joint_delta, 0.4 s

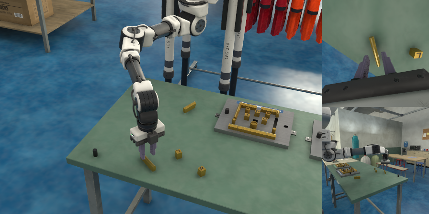R joints 27 95 -102 68 99 -82 -17, 872 67 55, 0 0 -100, -83 55 0, 32. Torso joints 669. Base. Camera 1741 478 927, -76 -31 -57, -39 92 1

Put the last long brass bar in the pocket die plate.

R499494498499496504501500 B500500500
